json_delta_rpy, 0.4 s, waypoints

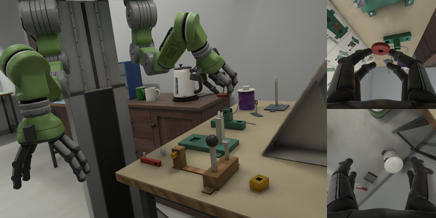R 461 -315 79, 0 0 -100, 57 82 0, 126, tips 18 -74 147, 18 74 147, -18 74 147, -18 -74 147. L 470 260 182, -1 56 -83, -100 -2 0, 37, tips 18 24 147, 18 -29 146, -18 -21 145, -18 20 145. Base. Camera 1053 -365 322, -82 52 -22, 55 82 -12

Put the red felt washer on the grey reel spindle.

{"right": {"position": {"x": -0.1, "y": 0.2, "z": 0.0}}, "left": {"position": {"x": -32.4, "y": 155.2, "z": 7.4}, "rotation": {"roll": 0.6, "pitch": 0.2, "yaw": 8.5}, "grip": 0.18, "thumb": {"thumb_x": 0.0, "thumb_y": -4.0, "thumb_z": -1.0}, "index": {"index_x": 0.0, "index_y": 5.4, "index_z": -0.6}, "middle": {"middle_x": 0.0, "middle_y": 0.3, "middle_z": -0.1}, "ring": {"ring_x": 0.0, "ring_y": -0.3, "ring_z": -0.1}}, "base": {"forward": -0.2, "left": 0.0, "turn_left": 0.0}}
